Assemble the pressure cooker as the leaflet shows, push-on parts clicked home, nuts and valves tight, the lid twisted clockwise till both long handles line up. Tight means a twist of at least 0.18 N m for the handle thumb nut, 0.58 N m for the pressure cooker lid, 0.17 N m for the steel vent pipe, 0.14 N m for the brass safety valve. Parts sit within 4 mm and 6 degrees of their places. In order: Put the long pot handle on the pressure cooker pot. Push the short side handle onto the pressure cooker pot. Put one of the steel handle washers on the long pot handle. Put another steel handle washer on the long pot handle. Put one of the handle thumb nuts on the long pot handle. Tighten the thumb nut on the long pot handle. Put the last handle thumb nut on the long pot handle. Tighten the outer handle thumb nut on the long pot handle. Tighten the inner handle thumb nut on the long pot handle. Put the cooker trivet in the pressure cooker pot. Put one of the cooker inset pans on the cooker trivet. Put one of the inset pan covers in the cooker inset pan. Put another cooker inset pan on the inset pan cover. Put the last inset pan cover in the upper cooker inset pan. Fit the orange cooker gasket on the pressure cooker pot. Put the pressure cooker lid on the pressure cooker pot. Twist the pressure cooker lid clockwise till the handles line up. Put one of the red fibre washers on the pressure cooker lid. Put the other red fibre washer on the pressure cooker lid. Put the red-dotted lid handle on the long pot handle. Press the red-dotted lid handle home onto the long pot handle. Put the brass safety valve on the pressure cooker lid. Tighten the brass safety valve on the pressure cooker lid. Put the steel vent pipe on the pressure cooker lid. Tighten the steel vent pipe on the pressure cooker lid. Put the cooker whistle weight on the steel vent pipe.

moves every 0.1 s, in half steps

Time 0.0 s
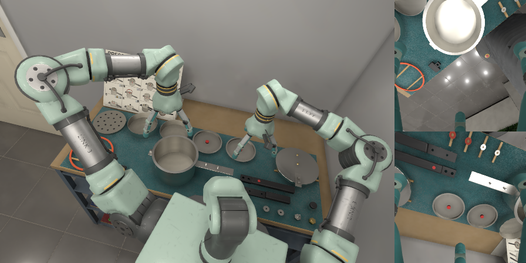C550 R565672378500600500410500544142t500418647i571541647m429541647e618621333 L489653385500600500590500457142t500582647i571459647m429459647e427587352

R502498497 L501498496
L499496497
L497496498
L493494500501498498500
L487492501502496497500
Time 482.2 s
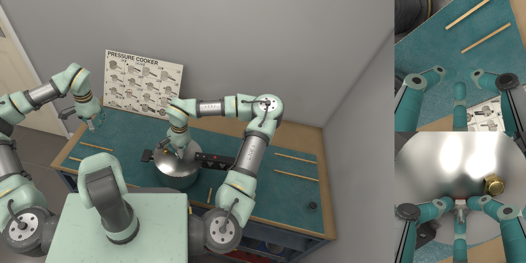C550 R498702391500600500481500598022t500481647i517509647m483509647e565628375 L414688410500600500404500529014t500515647i512493646m487492647e360643366

Rt500501500i498499499m501499500
Rt500506497i490495495m509495496
Rt500511494i484490490m515491491
R501498498500502500500t500514493i481489488m519490488
R499496497500518500500m518490489
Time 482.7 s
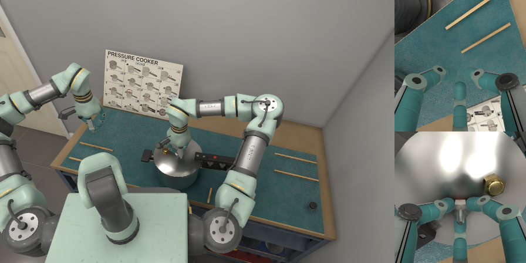C550 R498703391500600500482500598018t500483646i515508646m486508646e565628376 L414688410500600500404500529014t500515647i512493646m487492647e360643366

R499496497500542500500
R499496497500580500500m517490490
R501496498500614500500t500514493i480489488m518490489
R501496498500636500500t500513494i482490490m517490490e504530505
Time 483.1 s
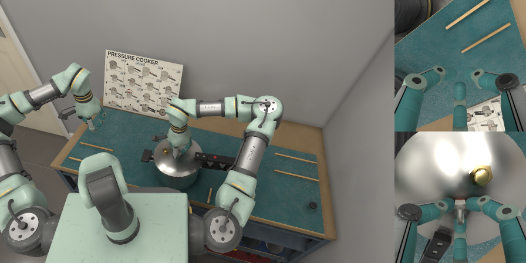C550 R498703391500600500533500595018t500483646i515508646m486508646e565630376 L414688410500600500404500529014t500515647i512493646m487492647e360643366

R501496498502642501500t500515492i479489487m519489488
R501496498502644501500t500517491i477487485m522488486
R501496498502644501500t500519489i475486483m524486483
R501496498500644500500
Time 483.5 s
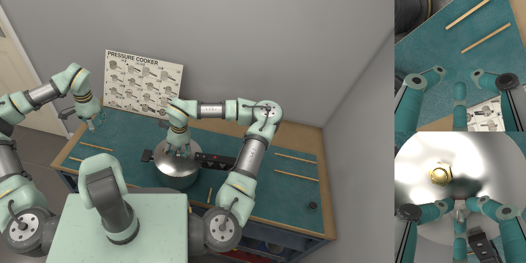C550 R498703391500600500594500535017t500483646i515508646m486508646e567635377 L414688410500600500404500529014t500515647i512493646m487492647e360643366

R501496498500642500500
R501496498500642500500
R501496498500644500500
R501496498500644500500
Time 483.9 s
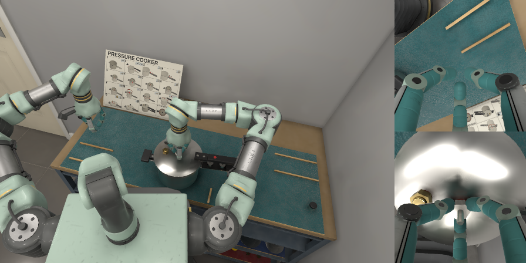C550 R498703391500600500586500450017t500483645i515508646m486508646e567640377 L414688410500600500404500529014t500515647i512493646m487492647e360643366

R501496498500644500500
R501496498500644500500
R501496498500644500500
R501496498500644500500e497540505
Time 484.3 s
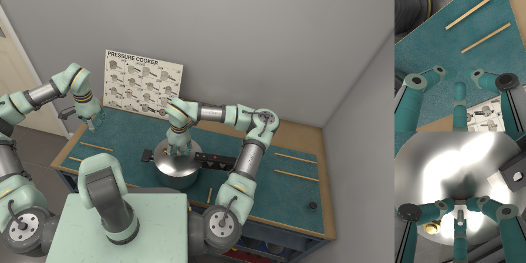C550 R498703391500600500515500401017t500484645i515508646m486508646e567645378 L414688410500600500404500529014t500515647i512493646m487492647e360643366

R501496498500644500500
R501496498500644500500
R501496498501644498500
R502496497501642498500
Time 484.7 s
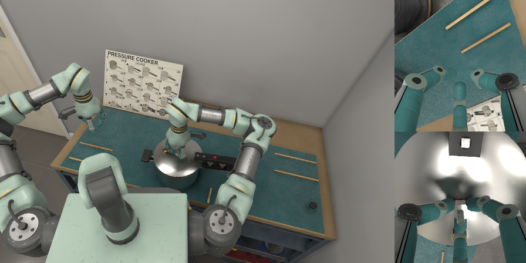C550 R498703391501600500433500426017t500484645i515508646m486508646e566653379 L414688410500600500404500529014t500515647i512493646m487492647e360643366

R502496497502642501500
R502496497502642501500
R501496498502642501500
R501496498500624500500
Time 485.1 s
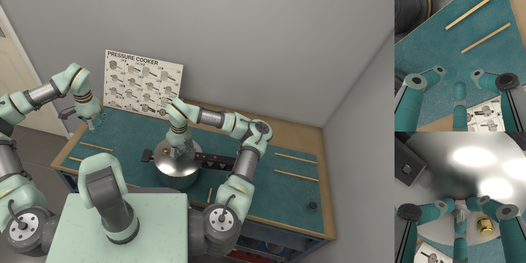C550 R498703391500600500400500504017t500484645i515508646m486508646e565659379 L414688410500600500404500529014t500515647i512493646m487492647e360643366

R501496498500596500500e489532502
R501496498500558500500
Rt500513493i479489488m519488488
R501496498500508500500t500512494i482491490m517490490
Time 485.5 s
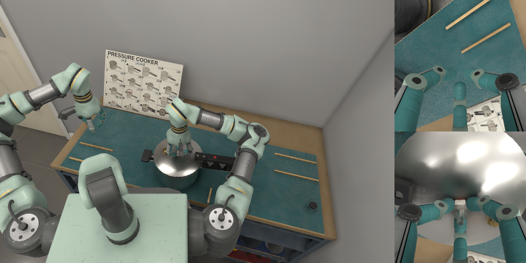C550 R498703391500600500407500537018t500483645i515508646m486508646e564664379 L414688410500600500404500529014t500515647i512493646m487492647e360643366

Rt500513494i480490489m518489489
Rt500512494i481491490m517490490
Rt500511495i484492491m514491491
Rt500505498i493497497m506496497
Rt500499500i501500500m500501500
Rt500498500i501501500m499501500
Rt500497500i502501500m498501500
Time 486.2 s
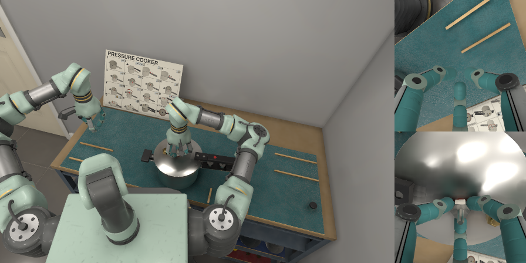C550 R498703391500600500407500538022t500481646i517509647m484509646e564664379 L414688410500600500404500529014t500515647i512493646m487492647e360643366

Rt500496500i503502500m497502500
Rt500497500
Ri503502500m497502500
Rt500499500m497501500
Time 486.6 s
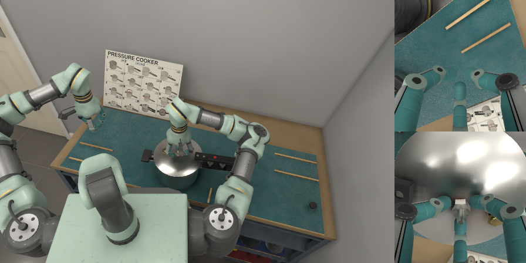C550 R498703391500600500407500538030t500477646i520511647m481511646e564664379 L414688410500600500404500529014t500515647i512493646m487492647e360643366

Rt500499500
R499496497500498500500t500498501
R499496497500480500500
R499498497500456500500m499501500
R502498497500420500500
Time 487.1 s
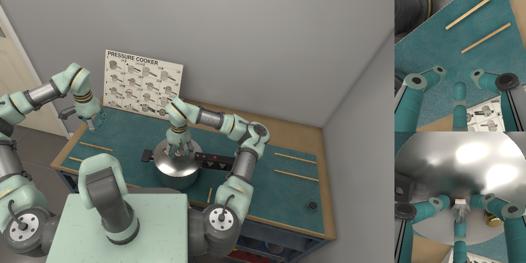C550 R498703391501600500404501527032t500476647i521512647m479512646e564663379 L414688410500600500404500529014t500515647i512493646m487492647e360643366

R502498497500390500500
R501496498500368500500
R501498498500360500500
R501498498500358500500
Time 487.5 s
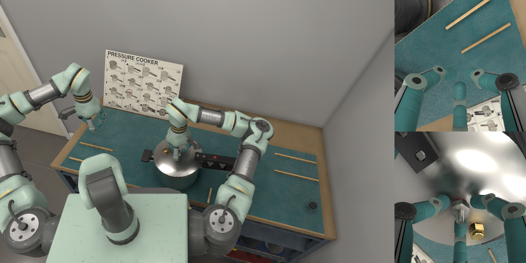C550 R498703391501600500410501455033t500475647i521512647m479512646e566656379 L414688410500600500404500529014t500515647i512493646m487492647e360643366

R501498498500358500500
R501496498500358500500
R501496498500358500500
R499496497500358500500
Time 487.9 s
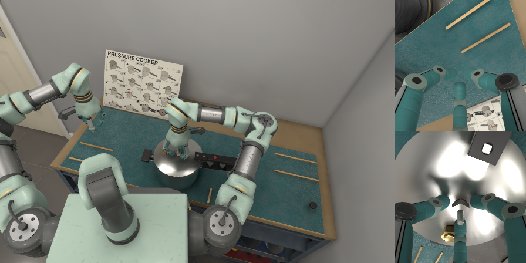C550 R498703391501600500477500403033t500475647i521512647m479512646e567648378 L414688410500600500404500529014t500515647i512493646m487492647e360643366

R499498497500358500500
R501498496500358500500
R502498497500360500500e499476497
R501498498500360500500
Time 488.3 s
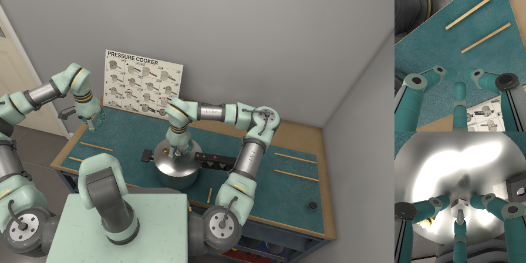C550 R498703391500600500560500420033t500475647i521512647m479512646e567642378 L414688410500600500404500529014t500515647i512493646m487492647e360643366

R501498498500358500500
R501496498500358500500
R501498498500358500500
R501498498500358500500
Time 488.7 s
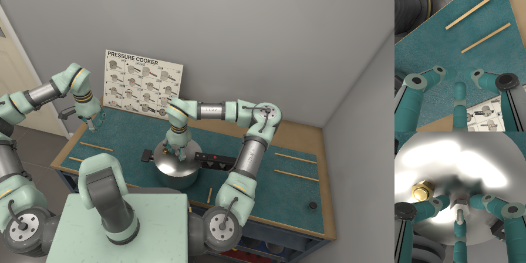C550 R498703391500600500600500495033t500475647i521512647m479512646e567637377 L414688410500600500404500529014t500515647i512493646m487492647e360643366

R501498498500358500500
R501496498500358500500
R501496496500358500500
R499498497500358500500
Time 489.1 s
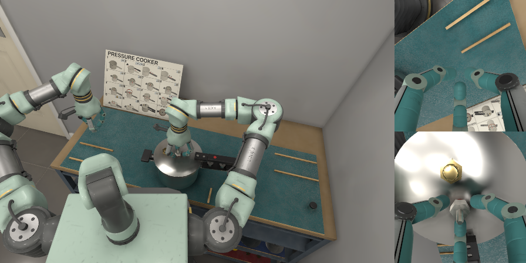C550 R498703391500600500568500573033t500475647i521512647m479512646e566632376 L414688410500600500404500529014t500515647i512493646m487492647e360643366

R501498498500360500500
R501498498500380500500
R501496498500406500500
R501498498500442500500
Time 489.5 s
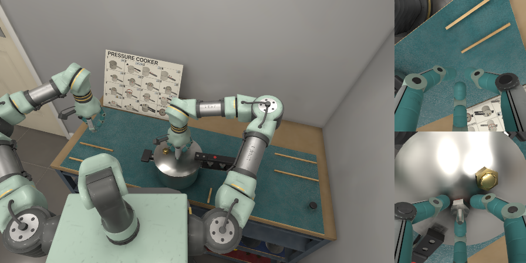C550 R498703391500600500499500600033t500475647i521512647m479512646e565629376 L414688410500600500404500529014t500515647i512493646m487492647e360643366

hold
R502498497500492500500
hold
hold
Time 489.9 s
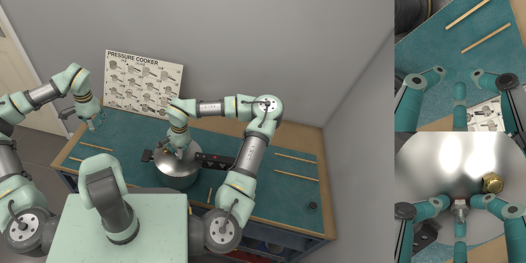C550 R498703391500600500486500599033t500475647i521512647m479512646e565628375 L414688410500600500404500529014t500515647i512493646m487492647e360643366

Rt500503500i497499500m501499500
Rt500506500i495498500m508495500
hold
Rt500506500i495497500m504498500
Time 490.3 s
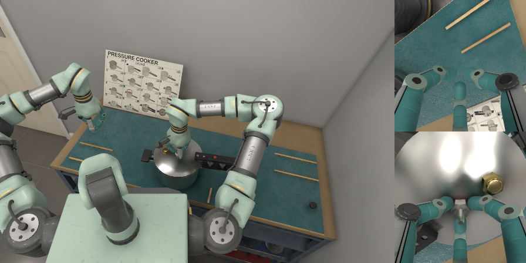C550 R498703391500600500486500599022t500481647i517510647m484509647e565628375 L414688410500600500404500529014t500515647i512493646m487492647e360643366

Rt500502499i499499499
Rt500507497i491495496m508495496
Rt500512494i485491491m516491491
Rt500514493i481489489m519489489
R501498498500502500500
R499496497500518500500m517490490
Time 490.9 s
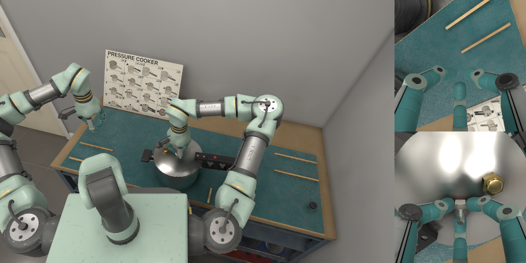C550 R498703391500600500487500599018t500483646i515509646m486508646e565628375 L414688410500600500404500529014t500515647i512493646m487492647e360643366

R499496497500542500500
R499496497500580500500i482491490
R501496498500612500500
R501496498500634500500
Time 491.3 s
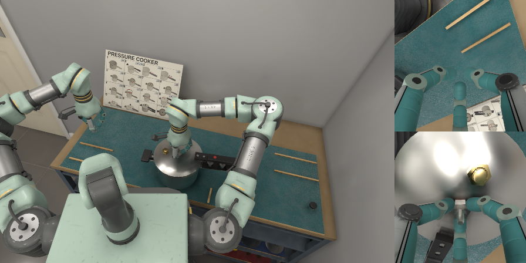C550 R498703391500600500537500593018t500483646i515509646m486508646e565630376 L414688410500600500404500529014t500515647i512493646m487492647e360643366

R501496498502640501500t500515492i480489488m519489488
R501496498502642501500t500517491i478488486m522487486
R501496498502642501500t500519489i476487483m524486483
R501496498500642500500
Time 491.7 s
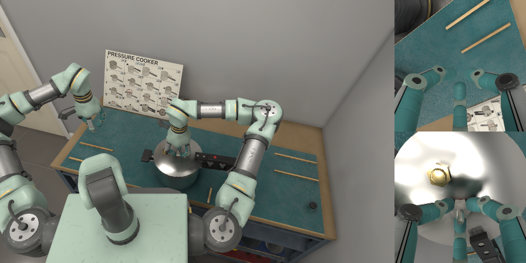C550 R498703391500600500595500531017t500483646i515508646m486508646e566634376 L414688410500600500404500529014t500515647i512493646m487492647e360643366

R501496498500642500500
R501496498500642500500i476487484
R501496498500642500500e501534506
R501496498500642500500
